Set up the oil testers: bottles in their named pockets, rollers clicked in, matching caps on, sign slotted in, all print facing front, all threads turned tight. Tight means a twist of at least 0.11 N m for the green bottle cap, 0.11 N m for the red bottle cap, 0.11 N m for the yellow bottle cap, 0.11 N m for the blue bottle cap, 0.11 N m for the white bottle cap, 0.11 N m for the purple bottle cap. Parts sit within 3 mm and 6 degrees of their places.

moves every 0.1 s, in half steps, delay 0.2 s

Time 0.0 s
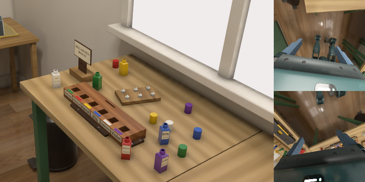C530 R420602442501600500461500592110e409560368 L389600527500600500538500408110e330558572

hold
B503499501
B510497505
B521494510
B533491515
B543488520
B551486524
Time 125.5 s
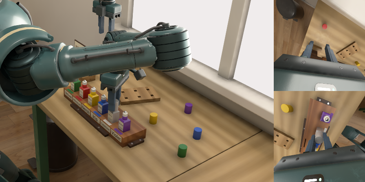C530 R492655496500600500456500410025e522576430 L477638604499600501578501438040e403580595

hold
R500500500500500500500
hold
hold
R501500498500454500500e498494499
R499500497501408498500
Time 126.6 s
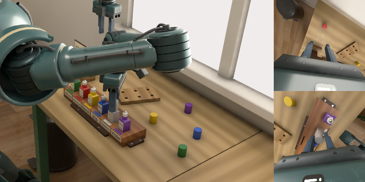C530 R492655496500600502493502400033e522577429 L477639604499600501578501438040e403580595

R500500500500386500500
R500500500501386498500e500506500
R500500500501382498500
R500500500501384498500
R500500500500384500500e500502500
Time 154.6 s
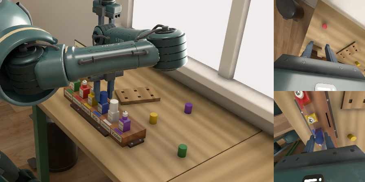C530 R483655508500600501580499560033e522583445 L477639604499600501578501438040e403580595

R500500500501384498500
R500500500500386500500
R500500500500384500500e501500498
R500500500501384498500
R500500500501386498500
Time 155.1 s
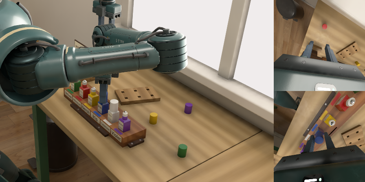C530 R483655507500600501490499600033e523585444 L477639604499600501578501438040e403580595

R500500500501386498500
R500500500500392500467e500498500
R500500500500430500500
R500500500500472500500
hold
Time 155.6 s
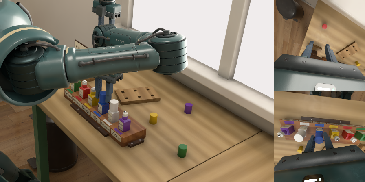C530 R483655507500600501412499548026e523585444 L477638604499600501578501438040e403580595

R499500502500508500500
R499500502500546500500
R500500500500588500500
R500500500501610503500
R500500500501614503500e498494499
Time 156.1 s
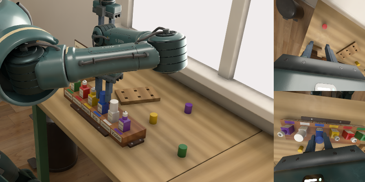C530 R483655507501600501421500561025e523585445 L477639604499600501578501438040e403580595

R499500502501616503500
R499500502499616502500
R499500502501614503500
R499500502501616503500
R497500501501616503500e497492501
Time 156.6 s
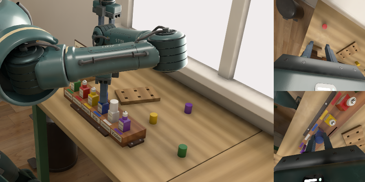C530 R483655507500600501510499599025e522584445 L477639604499600501578501438040e403580595

R497500501501616503500
R499500502502616501500
R499500502501614503500
R499500502501616503500
R499500502501616503500e498492499
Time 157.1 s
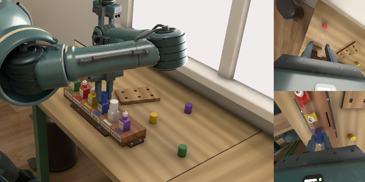C530 R483656507501600501591499542025e522583445 L477639604499600501578501438040e403580595

R499500502502614501500
R499500502502616501500
R499500502502614501500
R499500502501616503500
R499500502501616503500e497492501
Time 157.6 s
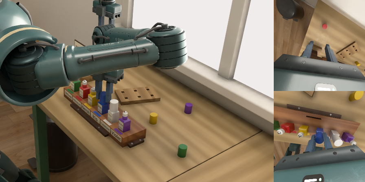C530 R483656507501600501583500445025e522582445 L477638604499600501578501438040e403580595

R499500502501616503500
R498500504501614503500
R498500504502614501500
R498500504502616501500
R498500504502610501500e497490503
